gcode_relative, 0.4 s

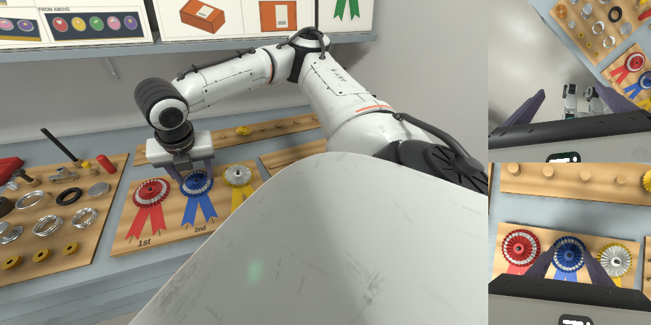R 416 -210 46, 19 -15 -97, -61 -79 0, 73. L 382 198 248, 0 0 -100, 30 -95 0, 128. Base. Head -52 46. Camera 120 -63 415, 43 -55 -72, -78 -62 0

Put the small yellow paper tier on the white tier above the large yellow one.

T1 G91 G1 X2.5 Y-13.2 Z20.4
